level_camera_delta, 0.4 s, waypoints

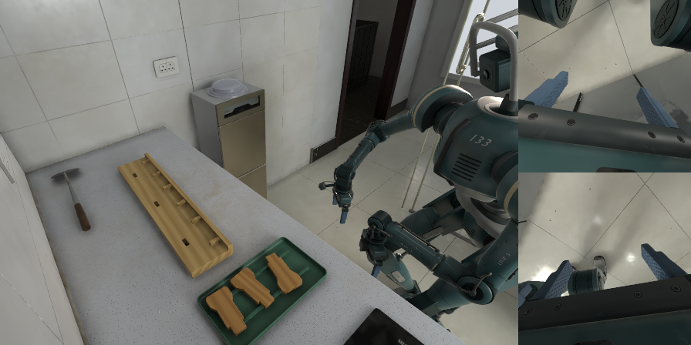R 321 900 950, 0 100 0, -6 0 100, 110. L 382 929 706, 0 100 0, 6 0 -100, 110. Base. Camera 1057, -2 58 81, 100 3 0

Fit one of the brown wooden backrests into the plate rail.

L481465488512506504462
